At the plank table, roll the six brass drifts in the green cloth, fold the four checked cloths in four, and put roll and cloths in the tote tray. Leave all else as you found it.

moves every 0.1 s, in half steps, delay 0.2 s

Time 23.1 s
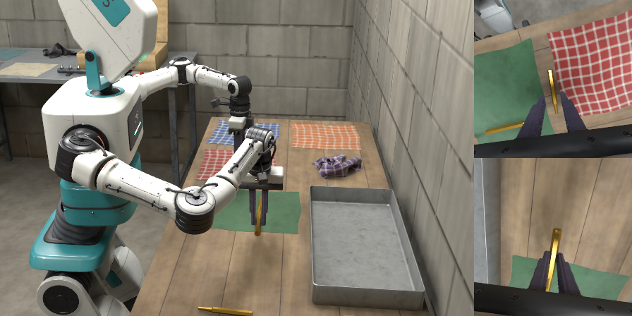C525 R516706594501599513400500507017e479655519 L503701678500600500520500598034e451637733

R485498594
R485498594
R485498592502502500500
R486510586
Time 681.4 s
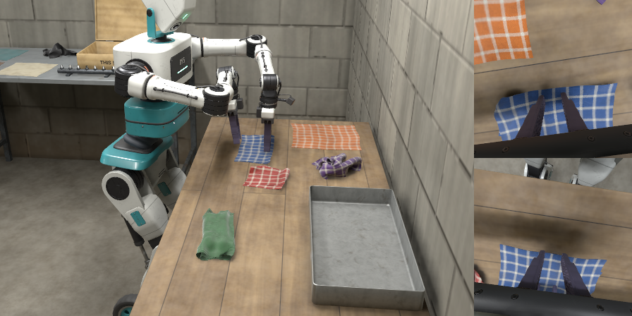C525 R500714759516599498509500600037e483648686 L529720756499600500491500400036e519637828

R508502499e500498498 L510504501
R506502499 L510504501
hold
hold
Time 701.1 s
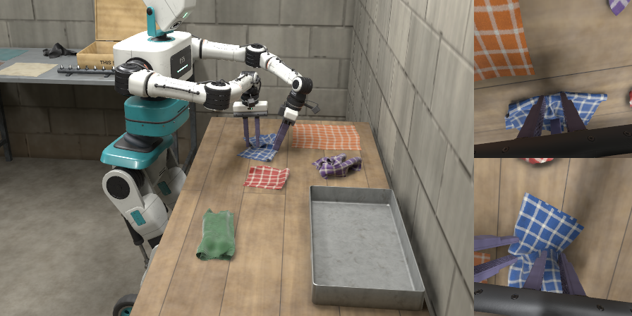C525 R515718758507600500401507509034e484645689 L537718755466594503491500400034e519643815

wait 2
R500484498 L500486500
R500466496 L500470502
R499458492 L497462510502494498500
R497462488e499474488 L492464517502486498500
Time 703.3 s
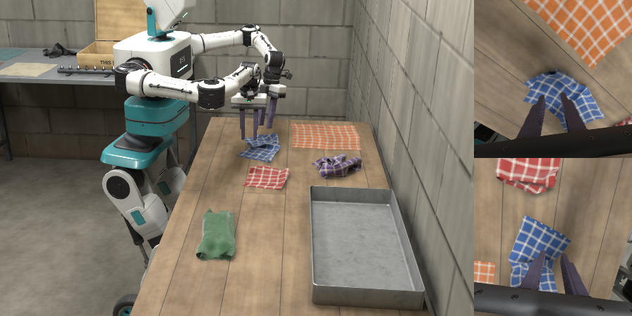C525 R511706747501600504400500509034e480640676 L527704775489599489572500430034e513630854

R497504488 L480508516506468499500
R497506488 L480508514506468497500
R497506488 L478508515506468497500
R497504490 L478508515506468497500
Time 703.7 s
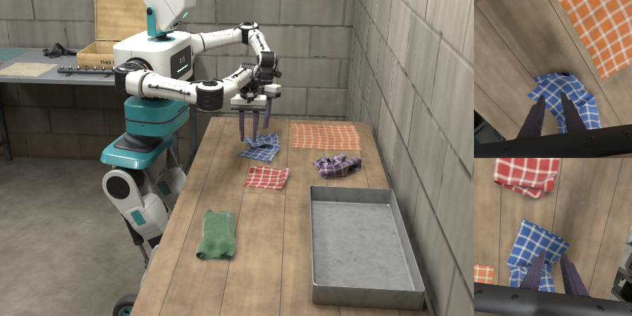C525 R511707744500600504400500509034e479640674 L522706778493599491587501450034e511628857

R497504490 L480508514506466499500
R499506490 L482508514506466499500
R499506488 L482508514506468497500
R497504490 L481508512504472498500
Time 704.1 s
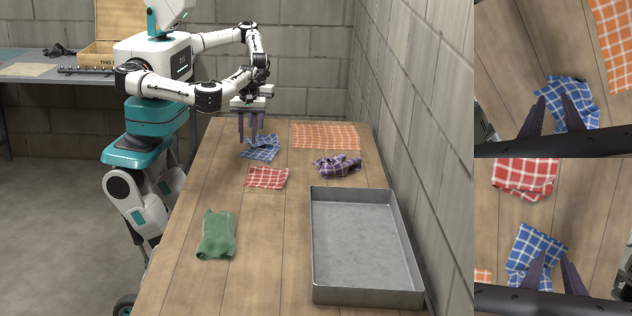C525 R510708742500600504400500509034e478641672 L518708781497600494597501474034e510628859

R497502494 L489504507502482500500
L494502503502494500500
hold
L500500500
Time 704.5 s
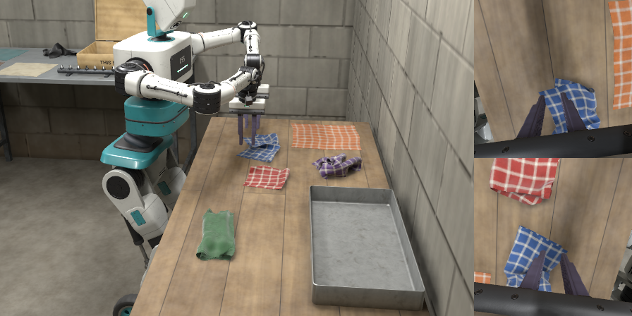C525 R509709740500600504400500509034e477641670 L515709784500600496600500491034e510628860

R500502500500502500500 L500502500
R496516500498512500500 L496514500500498500500
R492528501498522500500 L490528499502494502500e505506493
R490534501498526500500 L488534499504492502500e509506487
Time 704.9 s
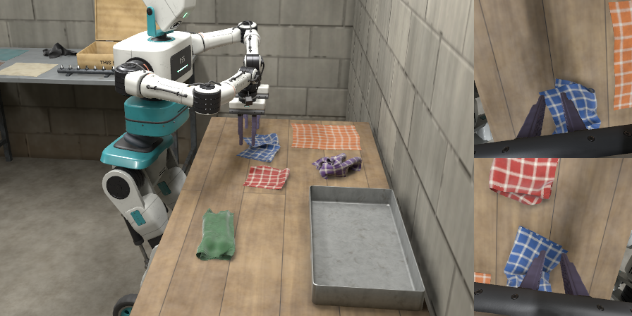C525 R509709740500600503401500511034e477641670 L515709784500600497600500491034e510628860

R490534499498526500500 L490534499504490500500e508510485
R490532501498524500500 L490530499502492500500
R492528501498522500500 L490528501502494500500
R492522501498516500500 L494522501502494500500
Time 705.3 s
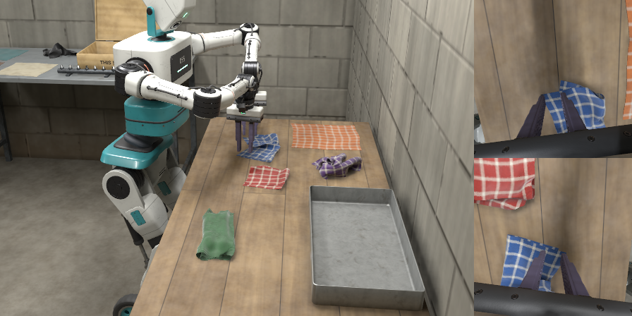C525 R507717740500600502405500530034e477645670 L512717784500600499600500498034e511630857

R494516501498512500500 L496516500
L496508500
hold
hold
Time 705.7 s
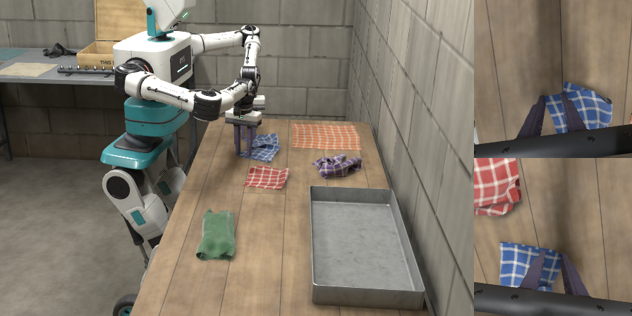C525 R506720741501600500409501541034e477647671 L511720784500600500600500501034e512632856

R498506498500500502497 L498506500500500502497
R498506498500500502508 L498506500500500502496
L498506500500500502508
L496506500500500502497
R498506500500500502497
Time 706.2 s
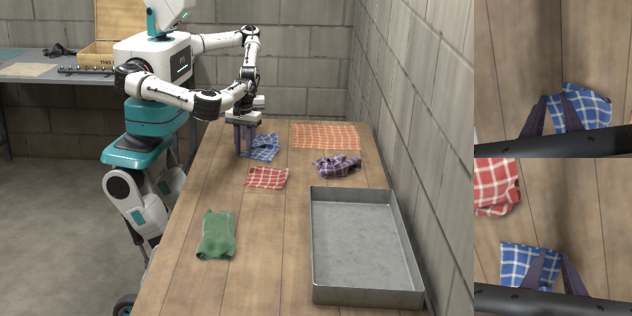C525 R506720741501600500409501542031e477647671 L511720784501600500600499501030e512632856

hold
hold
R498506498500498502508 L498506502500500502497
hold
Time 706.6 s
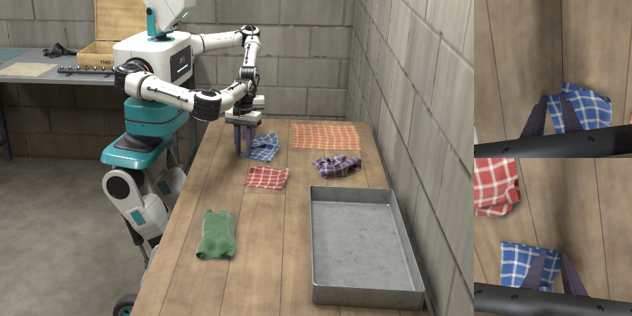C525 R506720741501600500409501542032e477647671 L511720783501600500600499502027e512632856

R498506500500500502497 L498506502500500502497
hold
L498506502500500504497
R498506498500498502497
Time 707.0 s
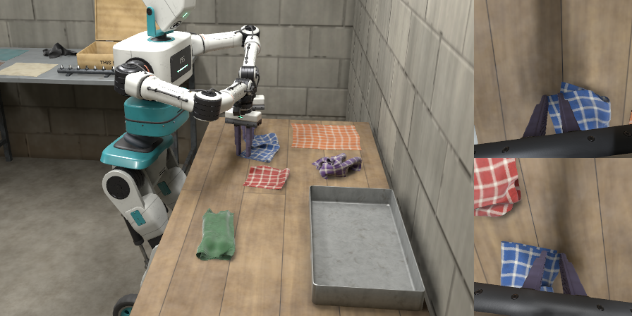C525 R506720741501600500409501542029e477647671 L511720784501600500600499502022e512632856

L498506502500500502497
R498506500500500502497
L498506502502500502497
R496506500500500504497
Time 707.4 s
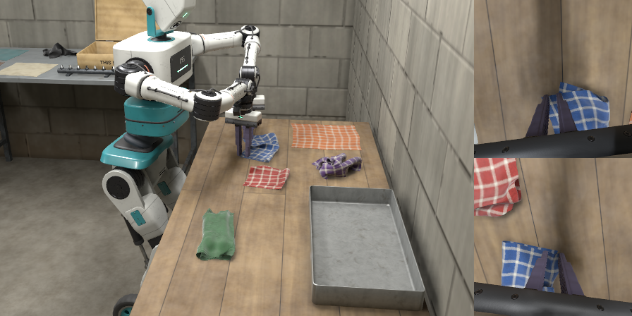C525 R506720740501600500409501541021e477647671 L511720784501600499600499502016e512633856

L498506502500502502497
R498506500500498502497
L496506500500500502497
R498506500500500502497
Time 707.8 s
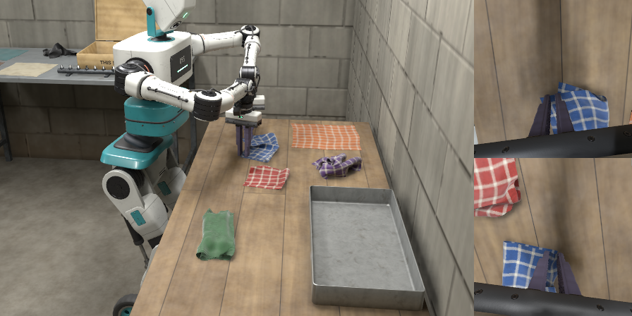C525 R506720741501600500409501542016e477648671 L511720784501600500600499501011e512632856

L498506502500500502497
R498506498500498502497 L498506502
hold
R500506498500500500497
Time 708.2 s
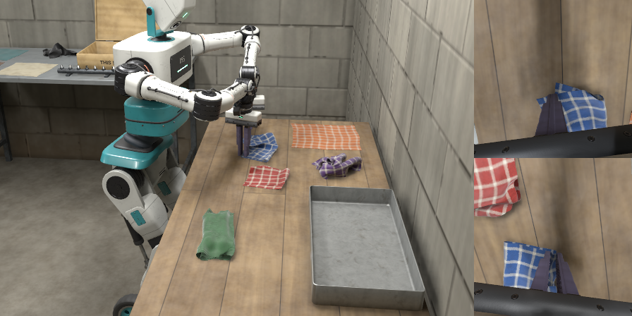C525 R506720741500600500409500542011e477648671 L511720784501600499600499501000e512633856

Re500498500
R498506500500500502497
hold
hold
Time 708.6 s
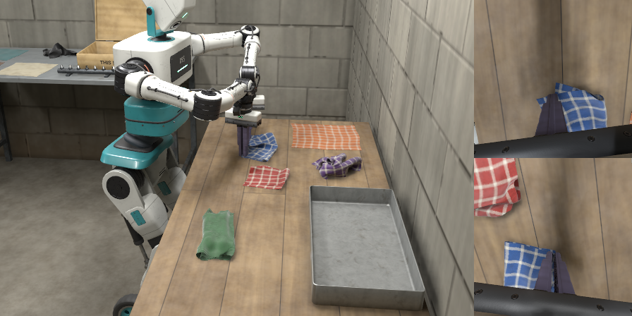C525 R506720741501600500409501542006e477647671 L511720783501600499600499501000e512633856

hold
hold
R498506500500498500508
hold
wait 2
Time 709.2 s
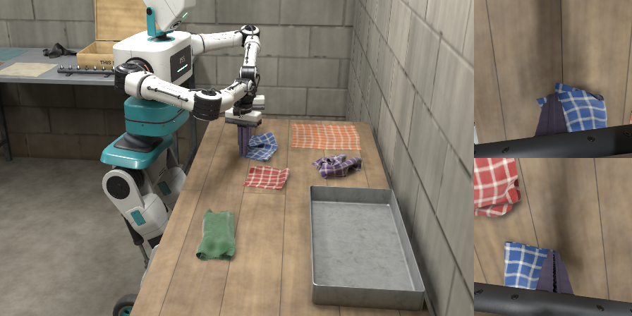C525 R506720741501600500409501541002e477647671 L511720783501600499600499501000e512633856

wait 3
R498504498500500502490 L498504502
hold
R500504500
hold
hold
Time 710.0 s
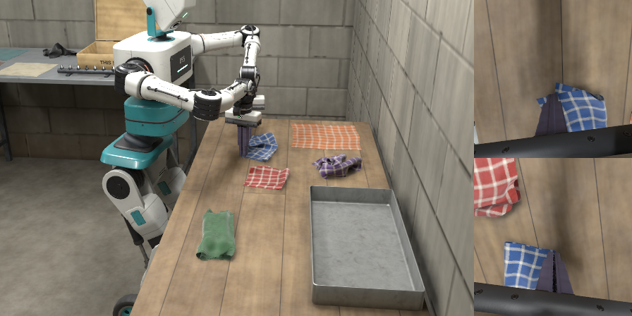C525 R506720741501600500409501542003e477647671 L511720784501600499600499501000e512632856

hold
hold
L496492500502492498532
L492482501502484496500
L492484499501482494500
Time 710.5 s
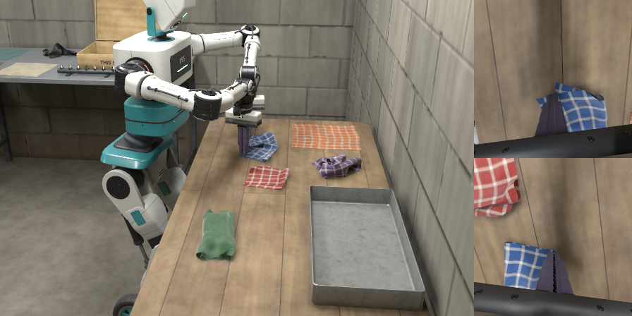C525 R506720741500600500409500542002e477647671 L511720784501600500600499502000e512632856

L490492499501484494500
L492500499500490496500
L496504500
L498504500
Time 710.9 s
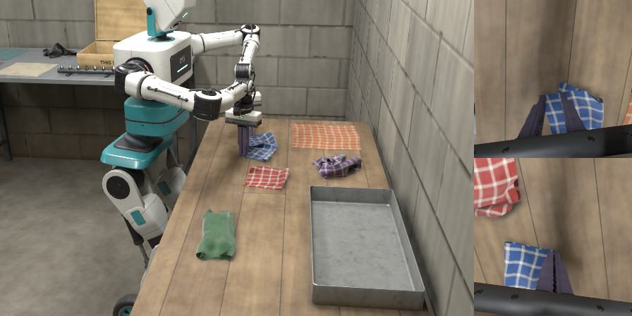C525 R506720741500600500409500542002e477647671 L508717784505600501599495515032e512631855

hold
hold
hold
L500508500
L500514500
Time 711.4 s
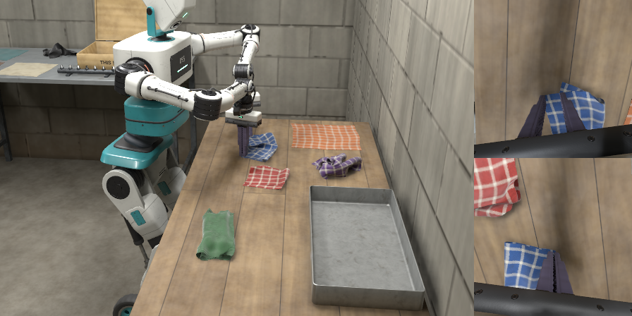C525 R506720741500600500409500542002e477647671 L508718783505600501599495515032e512631855

L500514500
L502510500
L502506500
hold
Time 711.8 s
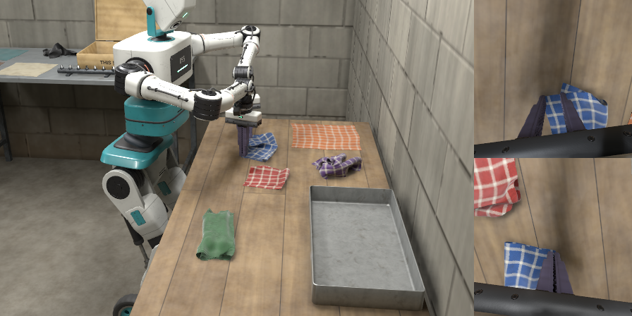C525 R506720741500600500409500542002e477647671 L508720783505600501599495515032e513633855

hold
L502506502500500500497
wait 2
L502504500500500500508
L502504500500500498497
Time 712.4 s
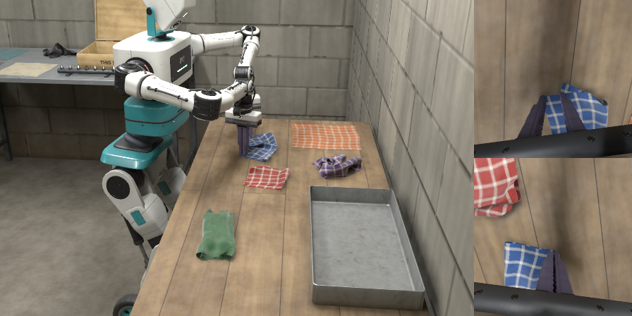C525 R506720741501600500409500542002e477647671 L508720783505600500599495515031e513633855

hold
hold
L500506502502500500508
hold
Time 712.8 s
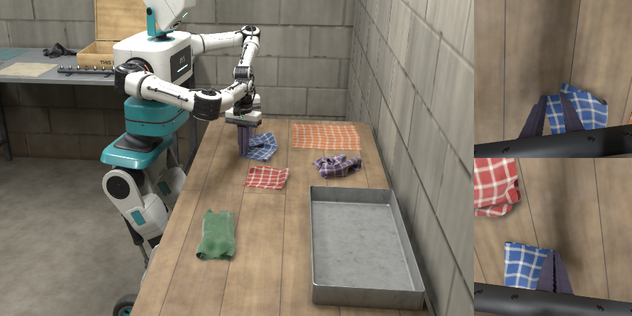C525 R506720741500600500409500542002e477647671 L508720783505600500599495515030e513633855

L500504502500500500497
hold
hold
hold
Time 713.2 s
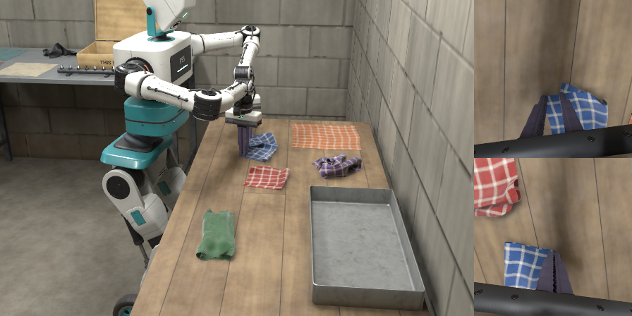C525 R506720741500600500409500542002e477647671 L508720783505600501599495515028e513633855

L502504500500500500497
hold
L500504500500500500497
hold
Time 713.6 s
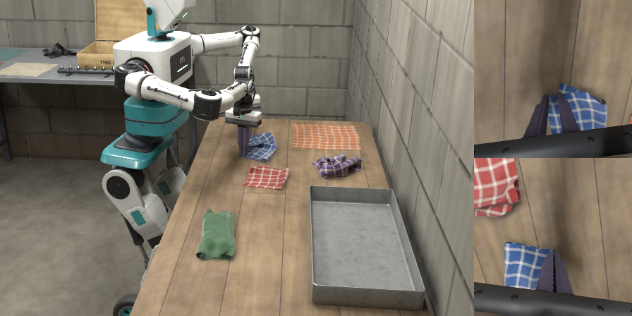C525 R506720741500600500409500542002e477647671 L508720783505600500599495515020e513633855

L500504502500500500497
hold
L500504500502500500497
hold
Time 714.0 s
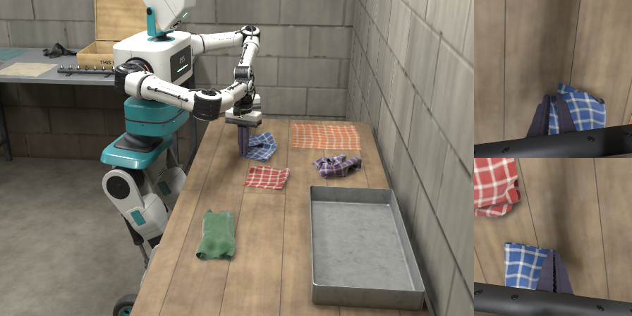C525 R506720741500600500409500542002e477647671 L508720783505600500599495515015e513633855

L500504500500500500497
hold
L500504502500500500497
hold
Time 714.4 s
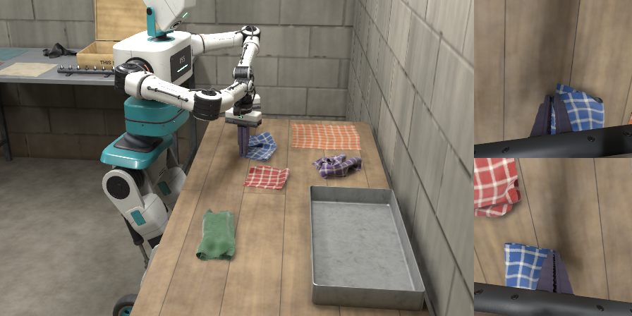C525 R506720741500600500409500542002e477647671 L508720783505600501599495515008e513633855

hold
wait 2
L500504502500498502496
hold
L500504502500500500500
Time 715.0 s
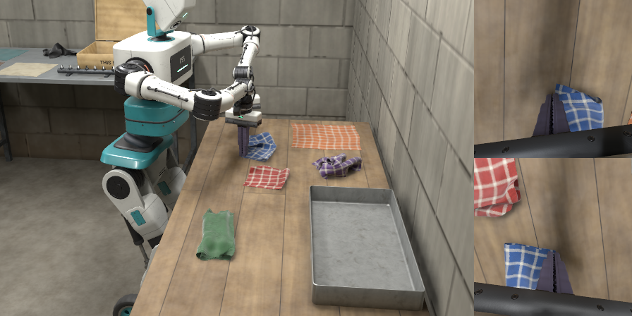C525 R506720741500600500409500542002e477647671 L508720783506600501599494515003e513633855

L500504502500500500508
hold
hold
L500504502502500500500
hold
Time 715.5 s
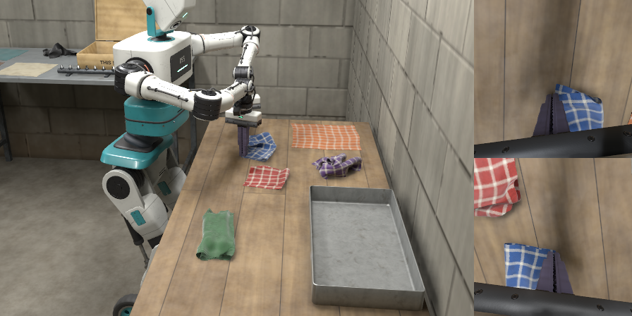C525 R506720741500600500409500542002e477647671 L508720783505600500599495515002e513633855

hold
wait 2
L500502502500500500490
hold
hold
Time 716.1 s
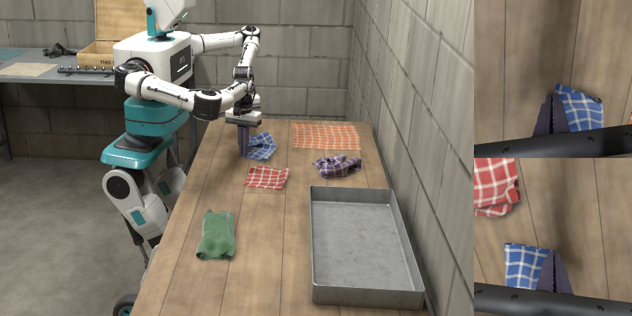C525 R506720741500600500409500542002e477647671 L508720783505600501599494515003e513633855

hold
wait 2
R501490494500490498500 L504488502500506500500
R503476490498480496500 L508476503502514500500e497478506
R504464485497474494500 L511464505502518498500
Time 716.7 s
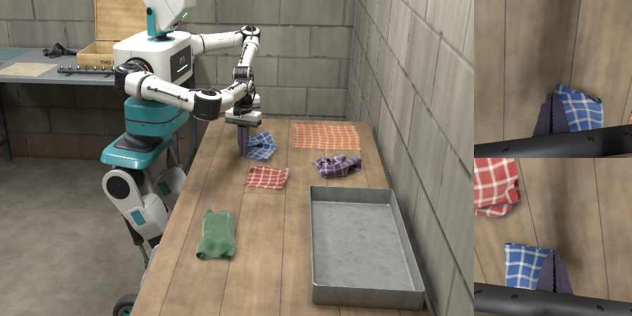C525 R506720740501600500409500541002e477647671 L508720784506600500599494515002e513633855

R506458483497470492500e494468485 L513458505500522496500
R506452483497468492500e492462481 L513452507500524496500
R506450483497470492500 L511450507502522496500
R506448481499480492500 L509448505502514496500
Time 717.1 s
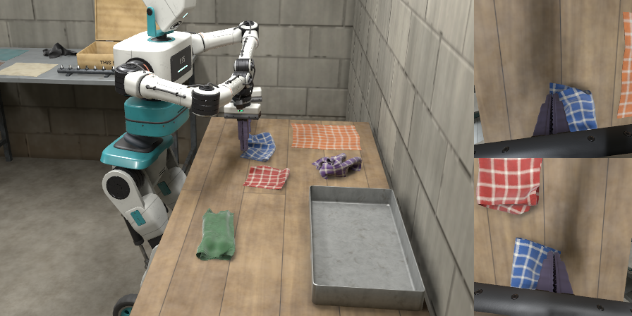C525 R507712737506600499402506521002e476642668 L511712785508600499600492500002e511628857

R504444479499492492500 L509444505499506494500
R502442480499500494500 L507442505499502494500
R502440482499500494500 L505442505501500494500
R500440484499500494500 L502442504501500492500
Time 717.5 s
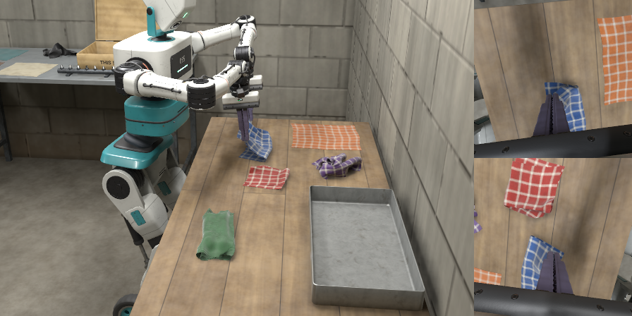C525 R508701733512599499401512509002e473635664 L513701786511599499599489491002e508623861

R496442484499500494500 L498442502499500492500
R494442487499500494500 L494442503499500494500
R491442491497500494500 L492442503500500496500e486468504
R489440493 L490442501500500496500
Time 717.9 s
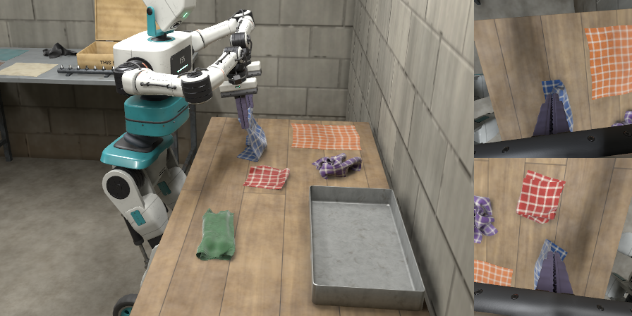C525 R508686729517599499402517509002e471629660 L513686787517598498598483491002e506617863

R487440495500500496500e490462499 L486440502
R486442498e487462495 L484442500502500498500
R484442498500500496500 L484442500502500496500
R484444498 L486442500500500496500
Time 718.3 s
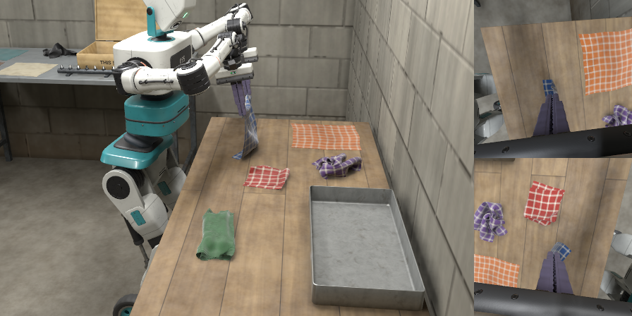C525 R505673728520598498403520509002e468622659 L510673787520598498598480491002e503610863

R484444498500500498500 L486444502500500496500
R486452498500500498500 L488452501
R488460497500500496500e484466500 L488460499500500498500
R492468499e482462500 L492468499
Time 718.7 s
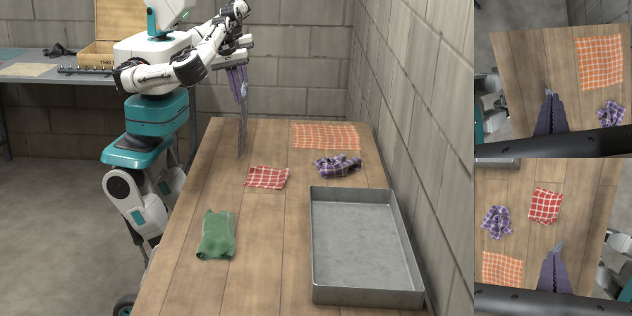C525 R502662728522598498403522509002e466615659 L507662787523597498597477491002e501604863

R494474501e486470500 L494476501500500498500
R498486500 L496486500
hold
hold
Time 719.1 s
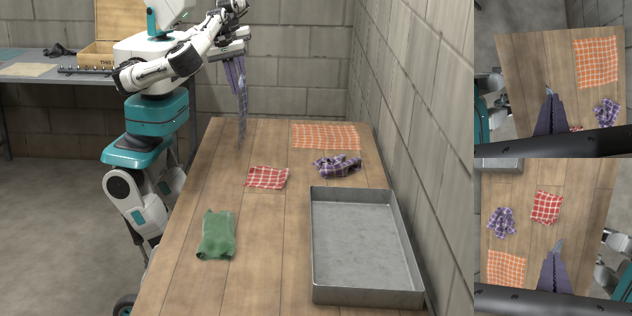C525 R500654727524597498403524509002e463608659 L505654787524597498597476491002e499601862

hold
hold
hold
hold
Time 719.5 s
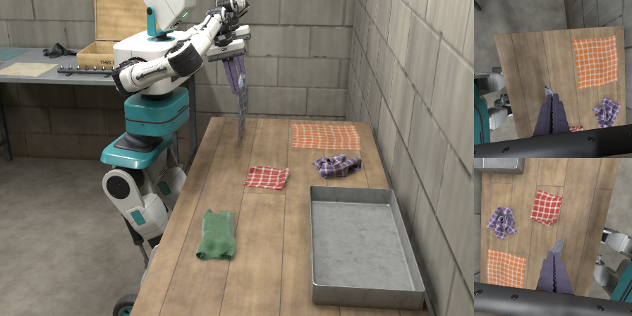C525 R500654727524597498403524509002e463607659 L505654787524597498597476491002e499601862

hold
hold
hold
hold
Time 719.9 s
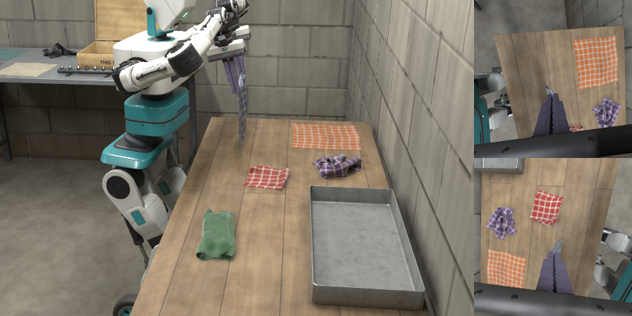C525 R500654727524597498403524509002e463607659 L505654787524597498597476491002e499601862

hold
hold
hold
hold
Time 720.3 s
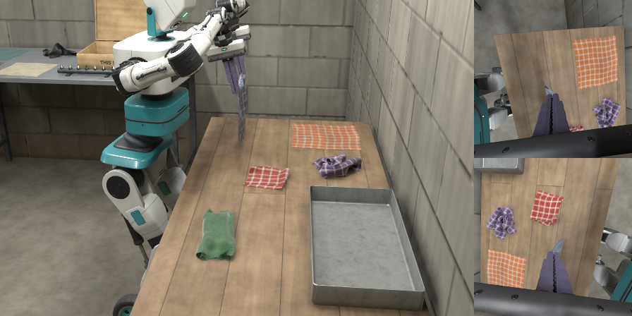C525 R500654727524597498403524509002e463607659 L505654787524597498597476491002e499601862

hold
hold
hold
hold
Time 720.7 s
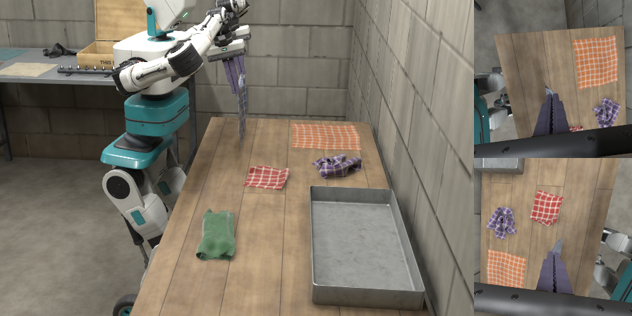C525 R500654727524597498403524509002e463607659 L505654787524597498597476491002e499601862

hold
hold
hold
hold
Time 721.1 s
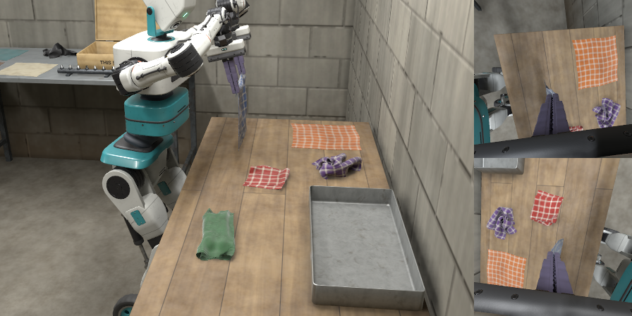C525 R500654727524597498403524509002e463607659 L505654787524597498597476491002e499601862

hold
R498510500 L498512500
R496522500 L496522500
R498532500 L500530500
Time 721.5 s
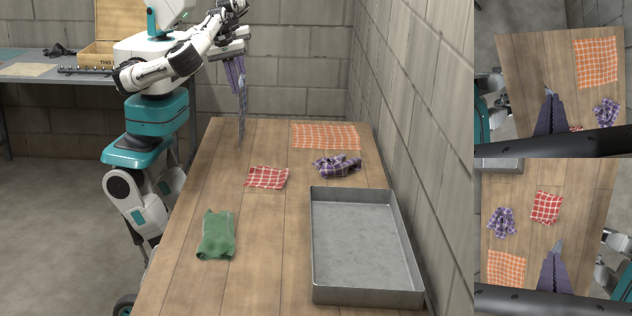C525 R500654727524597498403524509002e463607659 L505654787524597498597476491002e499601862

R504536500 L504536500e502510504
R514536498 L514538498500500502500
R522536497500500502500 L522534497
R528534499 L528532499500500502500
